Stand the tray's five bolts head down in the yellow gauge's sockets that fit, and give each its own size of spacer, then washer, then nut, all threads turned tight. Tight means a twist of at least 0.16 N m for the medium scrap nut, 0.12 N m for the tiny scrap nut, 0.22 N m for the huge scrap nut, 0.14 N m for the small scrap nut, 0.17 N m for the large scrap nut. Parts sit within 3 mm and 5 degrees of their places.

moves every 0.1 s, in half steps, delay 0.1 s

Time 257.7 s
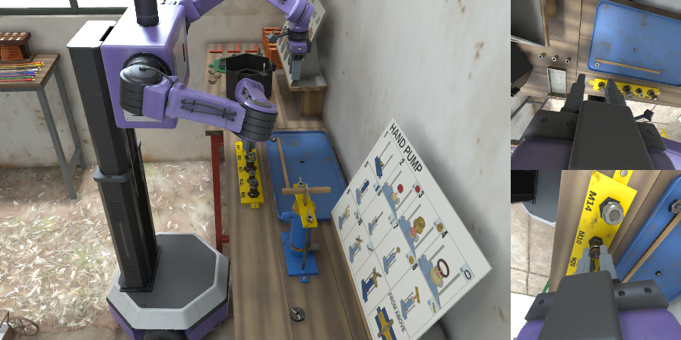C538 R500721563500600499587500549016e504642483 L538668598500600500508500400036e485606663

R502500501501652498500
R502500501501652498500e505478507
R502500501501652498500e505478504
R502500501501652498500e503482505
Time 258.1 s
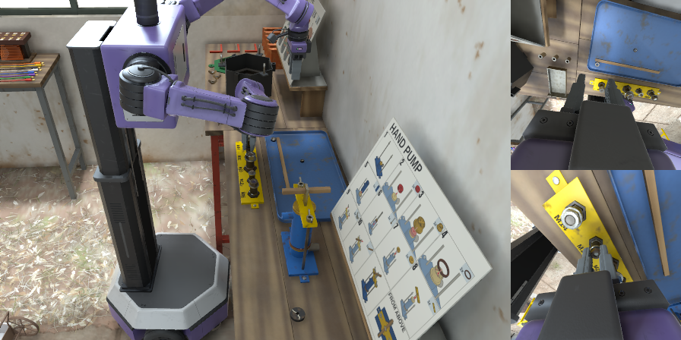C538 R500721563500600500593500464016e505639484 L538668598500600500509500400036e485606663

R502500501501652498500e503480505
R502500501501652498500
R502500501501650498500e504476508
R500500500503650500500e503476505
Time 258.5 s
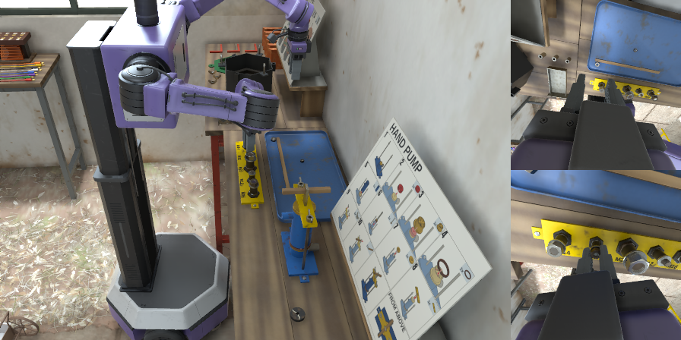C538 R500721563500600499532499405016e506635486 L538668598500600500509500400036e485606663

R500500500503644500500e502480507
R500500500503604500500
R502500501500556500500
R502500501500520500500
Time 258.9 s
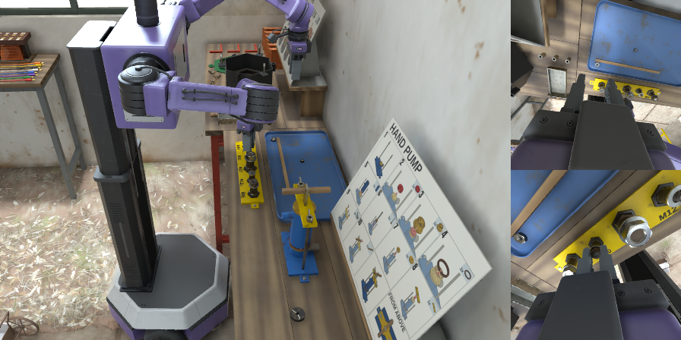C538 R500721563500600500454500411016e506632487 L538668598500600500509500400036e485606663

hold
hold
hold
R500500500501500498510
